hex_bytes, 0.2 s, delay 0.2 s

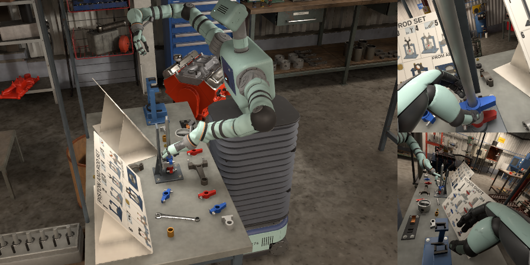R -287 737 1974, 44 88 -17, -37 0 -93, 25, tips 13 20 105, 20 58 105, 6 58 106. L -138 975 1376, -31 85 42, 85 5 52, 34, tips 13 -16 104, 20 -62 105, 5 -63 105. Base. Camera 1074, -1 53 85, 100 2 0

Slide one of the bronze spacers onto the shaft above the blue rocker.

8027FC800800800800AE88008008008008008008008008007D07B778A8098007D291B800800800800800800800800800800800800
